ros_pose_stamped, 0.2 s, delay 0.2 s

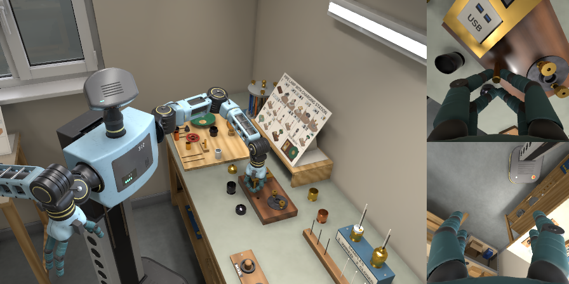R 271 -389 425, 0 0 -100, 0 100 0, 112, tips 19 -66 131, 19 66 131, -19 66 131, -19 -66 131. L 427 375 87, -2 -1 -100, 99 15 -2, 6, tips 19 9 130, 19 -13 131, -19 -6 130, -19 5 130. Base. Camera 854 -699 1175, -41 69 -59, 86 51 0
right_pose: {position: {x: 0.2711, y: -0.3889, z: 0.4246}, orientation: {x: 0.000, y: -1.000, z: 0.000, w: 0.001}}
right_gripper: {position: 0.1117}
right_thumb: {thumb_x: 0.0186, thumb_y: -0.0659, thumb_z: 0.1312}
right_index: {index_x: 0.0186, index_y: 0.0657, index_z: 0.1312}
right_middle: {middle_x: -0.0186, middle_y: 0.0657, middle_z: 0.1312}
right_ring: {ring_x: -0.0186, ring_y: -0.0657, ring_z: 0.1312}
left_pose: {position: {x: 0.4269, y: 0.3746, z: 0.0866}, orientation: {x: -0.652, y: -0.758, z: 0.008, w: 0.005}}
left_gripper: {position: 0.0061}
left_thumb: {thumb_x: 0.0187, thumb_y: 0.0093, thumb_z: 0.1303}
left_index: {index_x: 0.0186, index_y: -0.0129, index_z: 0.1306}
left_middle: {middle_x: -0.0186, middle_y: -0.0056, middle_z: 0.1301}
left_ring: {ring_x: -0.0186, ring_y: 0.0051, ring_z: 0.1300}
base: {forward: 0.0000, left: 0.0000, turn_left: 0.000}

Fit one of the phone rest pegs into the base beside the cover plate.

right_pose: {position: {x: 0.2713, y: -0.3889, z: 0.4245}, orientation: {x: 0.000, y: -1.000, z: 0.000, w: 0.001}}
left_pose: {position: {x: 0.4265, y: 0.3749, z: 0.0746}, orientation: {x: -0.652, y: -0.759, z: 0.007, w: 0.005}}
left_gripper: {position: 0.0000}
left_thumb: {thumb_x: 0.0187, thumb_y: -0.0012, thumb_z: 0.1258}
left_index: {index_x: 0.0186, index_y: 0.0063, index_z: 0.1213}
left_middle: {middle_x: -0.0186, middle_y: 0.0105, middle_z: 0.1208}
left_ring: {ring_x: -0.0186, ring_y: -0.0108, ring_z: 0.1208}
